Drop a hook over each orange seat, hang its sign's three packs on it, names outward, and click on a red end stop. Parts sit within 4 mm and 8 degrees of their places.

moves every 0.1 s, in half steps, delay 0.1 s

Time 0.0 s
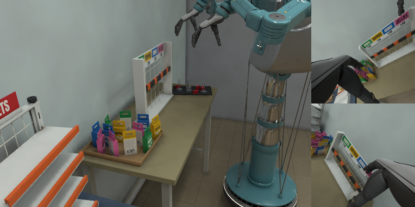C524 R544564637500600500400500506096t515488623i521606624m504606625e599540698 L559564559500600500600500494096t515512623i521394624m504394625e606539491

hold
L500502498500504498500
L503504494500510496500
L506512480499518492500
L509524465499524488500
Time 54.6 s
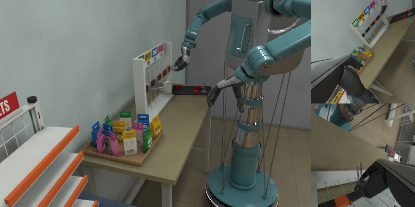C524 R528617647432571521520544413010t516529624i516563625m506545563e581546718 L564606475500600500582500443096t515512623i521394624m504394625e645523463

R479484464475524514500
R477484466473526514500
R475486468473526512500
R472490471475526512500
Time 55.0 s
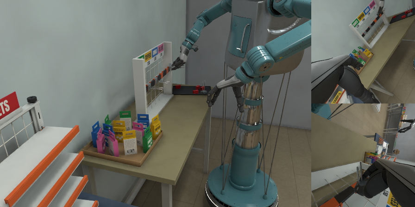C524 R523614640430568520499527404010t516529624i516563625m506545563e582551716 L564606475500600500582500443096t515512623i521394624m504394625e645523463

R470492473475526510500
R468496479475526510500e504534480
R463500487475526508500
R464504493477522506500
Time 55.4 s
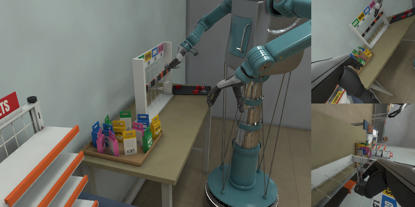C524 R516613635429567521479509403010t516529624i516563625m506545563e583559712 L564606475500600500582500443096t515512623i521394624m504394625e645523463

R472506500484516505500t499512497i502486496
R482504502490510505500
hold
hold
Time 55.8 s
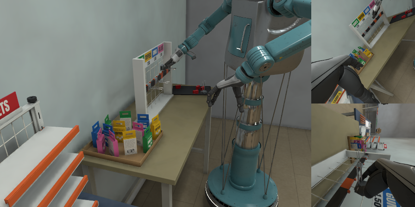C524 R511614635429567522468497405010t516528624i516563625m506545563e584564709 L564606475500600500582500443096t515512623i521394624m504394625e645523463

hold
R498502500500500500500
R494512499498502498500
R488522499498504498500
R490524501498504498500
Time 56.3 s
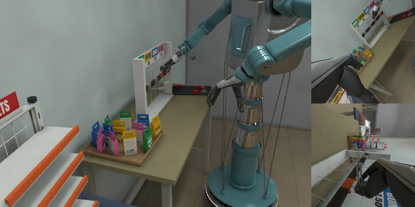C524 R510615634429567522468497405010t515528624i516563625m506545563e585565709 L564606475500600500582500443096t515512623i521394624m504394625e645523463

R496520502
R500520500
R502524500
R502524500
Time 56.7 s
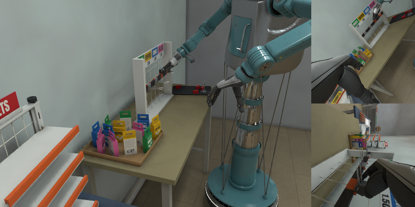C524 R509619635430568522466496406010t515528624i516563625m506545563e585567707 L564606475500600500582500443096t515512623i521394624m504394625e645523463

R500524500
R500520498
R500516500
R500508500
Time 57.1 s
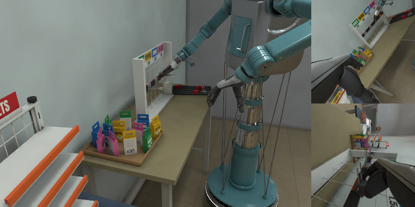C524 R509624634430568522466496406010t515528624i516563625m506545563e586570705 L564606475500600500582500443096t515512623i521394624m504394625e645523463

hold
hold
Rt501509498i501489497
Rt500503499i500496499
Rt500499500i500501500
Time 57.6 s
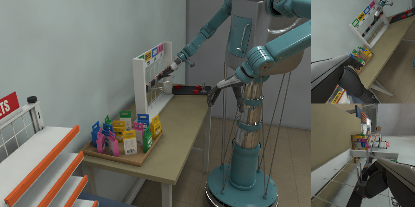C524 R509626634430568522466496406010t515528624i516563625m506545563e586570705 L564606475500600500582500443096t515512623i521394624m504394625e645523463

Rt500499500
Rt500498500i500502500
Rt500498500i500502500
Rt500494500i500507500m500500502
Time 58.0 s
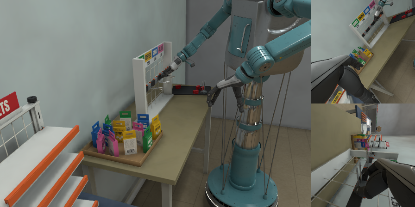C524 R509626634430568522466496406014t515526624i515565626m506545563e586570705 L564606475500600500582500443096t515512623i521394624m504394625e645523463

Rt500493500i500509500m500499506
Rt500495500i500507500
Ri500503500m500500506
Rm500500506
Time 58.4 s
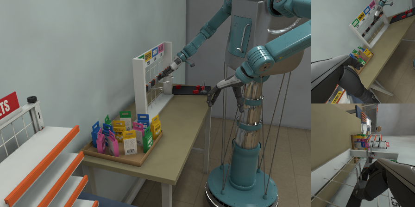C524 R509625634430568522466496406024t515520624i515574626m506544568e586570705 L564606475500600500582500443096t515512623i521394624m504394625e645523463

hold
Rm500500503
hold
Rm500500501
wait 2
R519490494
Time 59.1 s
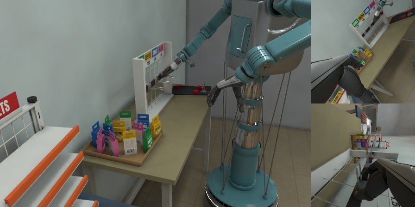C524 R509626634430568522466496406024t515519624i515574626m506543574e586570705 L564606475500600500582500443096t515512623i521394624m504394625e645523463

R539480485
R558470479
R568466478502498500500
R560470481506490497500
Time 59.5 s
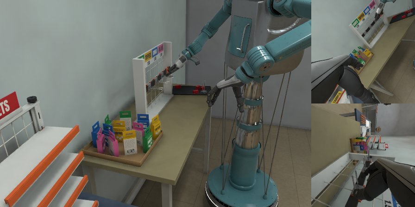C524 R518621631430568522466496406024t515519624i515574626m506543574e589570706 L564606475500600500582500443096t515512623i521394624m504394625e645523463

R549480488515482491500
R538490497519476488500
R536498505521472484500
R533504513521472484500
